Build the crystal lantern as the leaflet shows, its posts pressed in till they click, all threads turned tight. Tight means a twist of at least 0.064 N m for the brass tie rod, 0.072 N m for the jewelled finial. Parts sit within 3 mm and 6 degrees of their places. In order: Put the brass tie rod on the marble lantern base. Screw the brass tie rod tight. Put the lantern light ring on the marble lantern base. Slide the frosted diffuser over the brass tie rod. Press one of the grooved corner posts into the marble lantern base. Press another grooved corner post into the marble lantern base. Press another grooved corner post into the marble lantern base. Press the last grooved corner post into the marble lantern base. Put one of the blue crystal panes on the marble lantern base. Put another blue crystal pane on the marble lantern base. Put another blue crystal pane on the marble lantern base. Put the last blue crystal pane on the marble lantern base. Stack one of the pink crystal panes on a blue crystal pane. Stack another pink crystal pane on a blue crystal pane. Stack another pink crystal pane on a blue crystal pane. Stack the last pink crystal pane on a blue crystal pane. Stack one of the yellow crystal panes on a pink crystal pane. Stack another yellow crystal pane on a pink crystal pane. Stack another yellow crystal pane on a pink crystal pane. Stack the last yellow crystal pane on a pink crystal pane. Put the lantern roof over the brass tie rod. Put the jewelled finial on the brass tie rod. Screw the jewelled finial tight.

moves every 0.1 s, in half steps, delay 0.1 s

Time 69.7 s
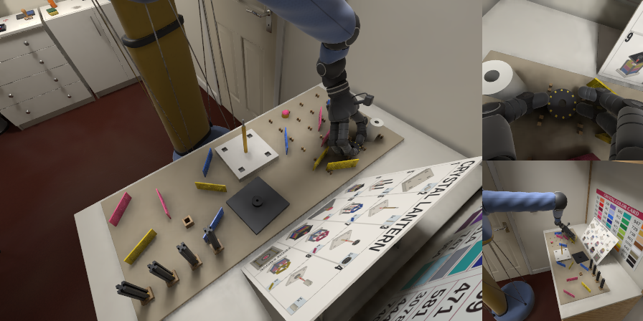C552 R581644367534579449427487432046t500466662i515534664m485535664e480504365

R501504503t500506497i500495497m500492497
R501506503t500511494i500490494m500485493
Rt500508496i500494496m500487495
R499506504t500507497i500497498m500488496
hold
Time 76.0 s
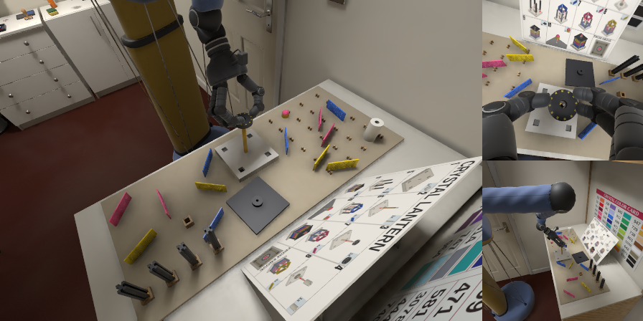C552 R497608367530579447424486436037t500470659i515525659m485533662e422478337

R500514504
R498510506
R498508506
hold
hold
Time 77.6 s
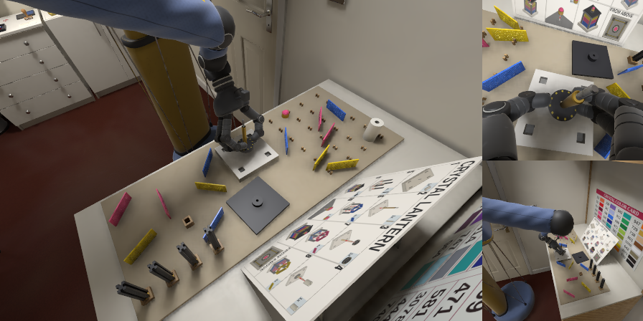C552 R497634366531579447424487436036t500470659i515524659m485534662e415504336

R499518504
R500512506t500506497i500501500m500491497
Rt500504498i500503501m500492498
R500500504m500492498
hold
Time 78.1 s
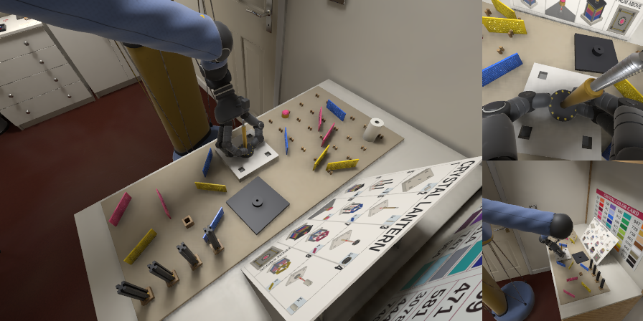C552 R497639366531579447424487436036t500470659i515524659m485534662e414507337

Rt500505498i500499500m500491498
Rt500504499i500499500m500493499
R500498504t500501500m500498500
R500496506t500499500i500501500m500501501
R500492504t500498500i500503500m500502504
R500490504t500497499i500505500m500503506
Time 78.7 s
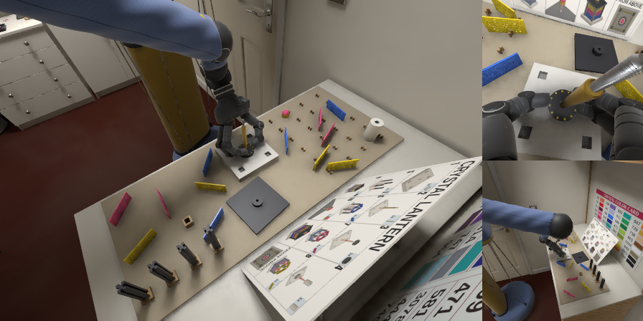C552 R497639366531579447424487436038t500469660i515525659m485534662e414506337

R500488504t500496500i500506500m500501506
R500488504t500492506i500511507m500507511
R500488504t500494506m500508509
R499490504t500496504m500505503
R499494504m500504500
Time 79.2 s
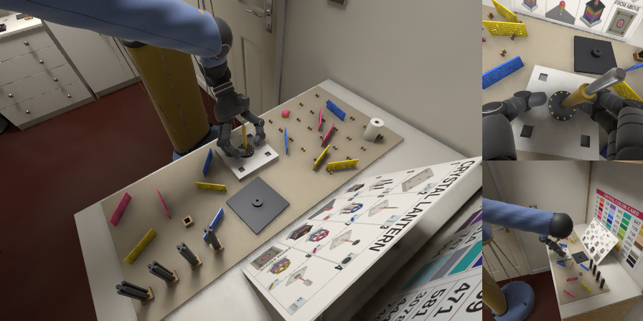C552 R497637367531579447424487436055t500461664i515536665m485540674e414505337

Ri500501500m500501498
Rm500498495
Rm500495493
R500494504
R500484504
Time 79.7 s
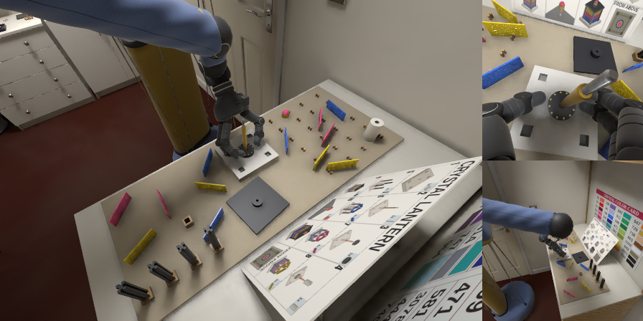C552 R497637366532579447424487436057t500460665i515538666m485540669e413505336

R500466504m500500499
R500438504e495466496
R501414503e497452497
R500398504e498442495
R500394504e500438496
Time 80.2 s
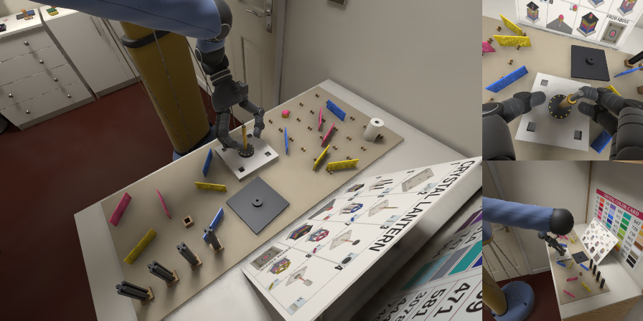C552 R497625367532579447424488436056t500460664i515538666m485538666e413499336

R501402503
R501422503
R500446500e503456499
R499466502e508460501
R501482503e504478500
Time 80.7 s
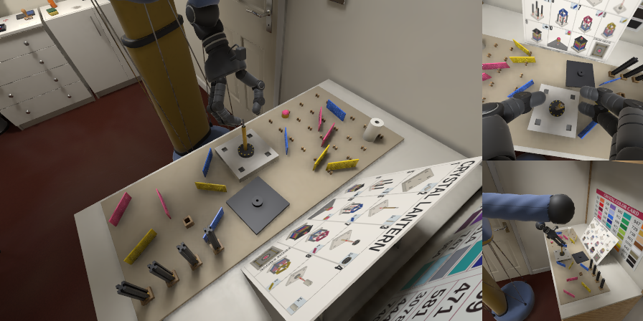C552 R497604367532579447424488436056t500460665i515538666m485538666e413484335

Re497498497
hold
hold
hold
Rt500493505i500507505m500507504
Rt500476513i500523512m500523512
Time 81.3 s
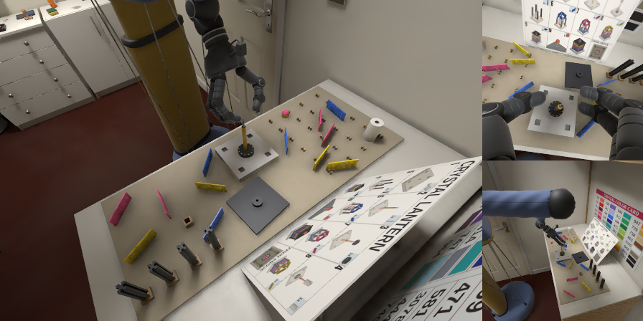C552 R497602367532579447424487436056t500460665i515538666m485538666e415481335

Rt500463514i500539513m500539513
Rt500461507i500537508m500537508
Ri500529500m500529500
Rt500488498i500515498
Rt500493498
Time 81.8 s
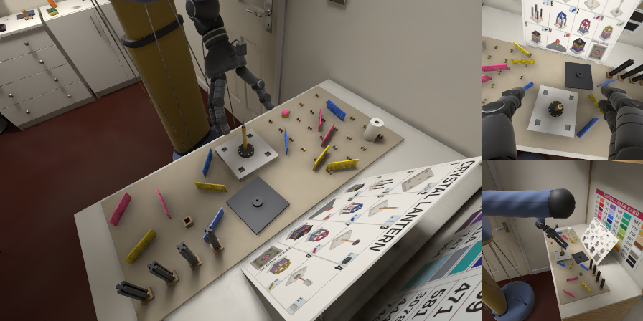C552 R497602367531579447424487436147t500415678i515584679m485584680e415481335

Rt500495499
Rt500497499
R500494504
R500484504
R504472506503504499500
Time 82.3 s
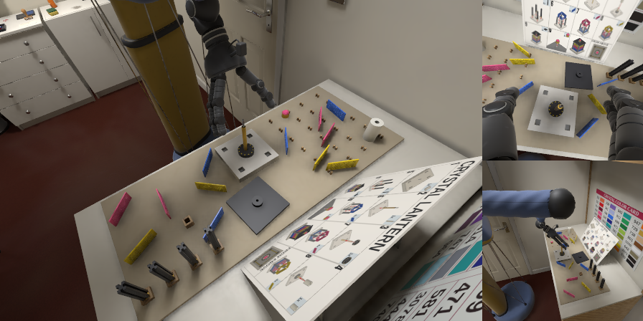C552 R497602367531579447424487436152t500408677i515591678m485590678e415481335

R516460509509514493500e509448504
R532456511516526487500t500505500i500495500m500496500e520436508
R554462511523540481500t500512500i500488500m500488500
R568480512529552477500t500512500i500488500m500488500
R577492511532560474500t500510500i500489500m500489500
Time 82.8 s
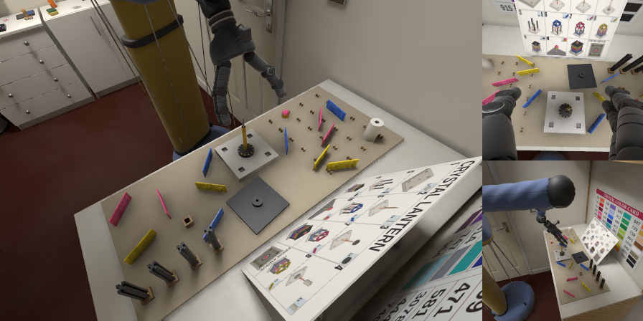C552 R504594368530581450413501450148t500414677i515585678m485585679e421471337

R577504513534562475500t500507500i500489500m500489500
R578512514533564477500t500506500i500489500m500489500e536516508
R578516514531564476500t500506500i500489500m500489500e539520509
R578516514530566478500t500506500i500489500m500489500
R578516514530566480500t500507500i500489500m500489500
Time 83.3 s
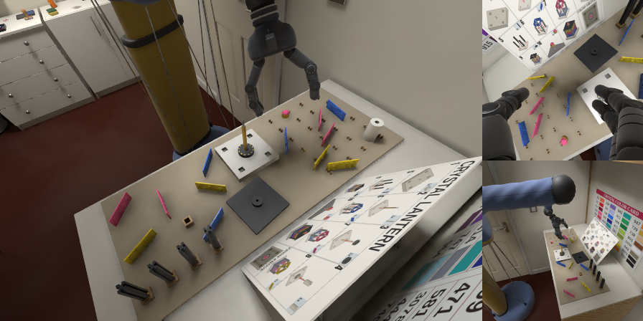C552 R524596370523589460405529510117t500427677i515567678m485567678e433473340

R578520514529568481500t500508500i500488500m500489500
R578520514527568481500t500509500i500488500m500489500e556508520
R578520514526568483500t500509500i500488500m500489500e559500524
R579516512525570486500t500509500i500488500m500488500e553516523
R577520513524572488500t500509500i500488500m500488500e553542523
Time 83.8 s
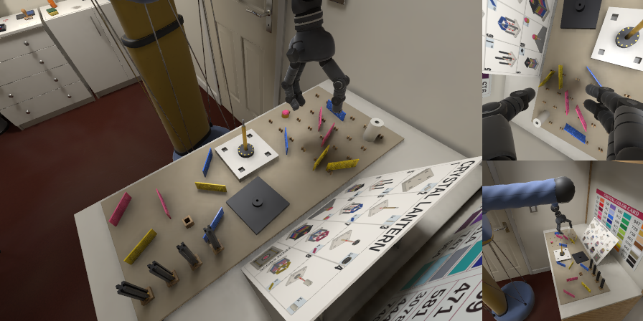C552 R545602373517594471437533570088t500439677i515549678m485550678e449477345

R579516512522572487500t500509500i500488500m500488500e551546523
R579518512522572489500t500510500i500495500m500495500e553548528
R577522511520572493500t500511500i500495500m500494500e559552535
R579520512519572495500t500512500e561548537
R578520514519574495500t500503500i500499500m500498500e565540543
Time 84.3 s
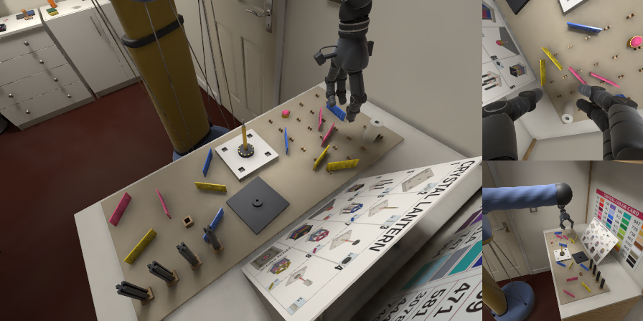C552 R566608376509598482498518598060t500454677i515536678m485537679e464488353

R578520514519574497500t500506499i500494499m500493499e571522550
R579514512515572500500i500499500m500499500e578518559
R574522514513570501500t500508499i500495499m500495499e574532562
R566522512512564503500t500515496i500490497m500491497e569520564
R553526508510552502500t500501500i500502500m500502500e564506560
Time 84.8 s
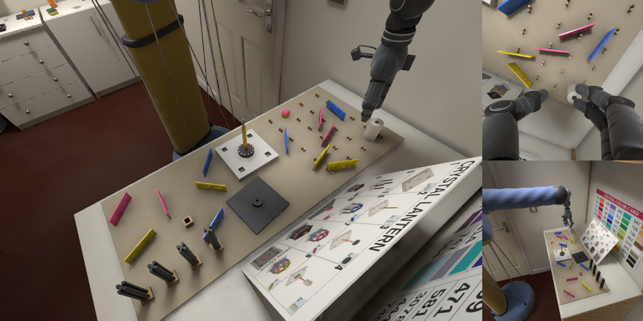C552 R587614379502600495561503579046t500464676i515532678m485532678e483495366

R542528508506540502500t500497501e557510557
R524524505502526501500e538518539
R511518504500512500500
R501510503
R500506504
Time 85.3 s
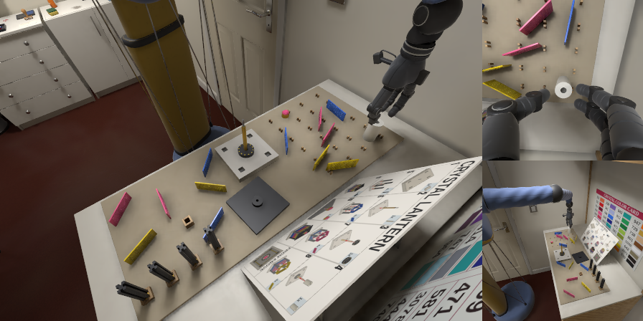C552 R597621380499600500583501555045t500465676i515533678m485533678e494498377

hold
R500498504500502500500
hold
hold
R497496501
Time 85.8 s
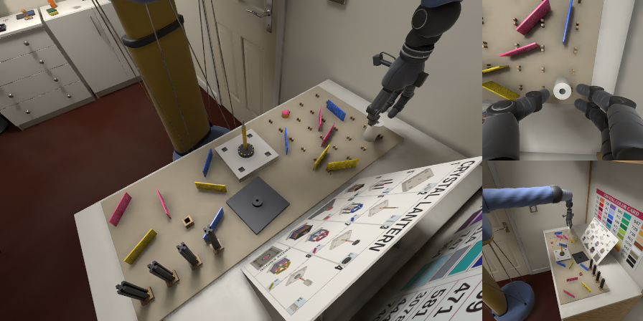C552 R597622380500600500584500555046t500465676i515534678m485533678e495499378

hold
hold
hold
R499506502
R497518501
R497530501
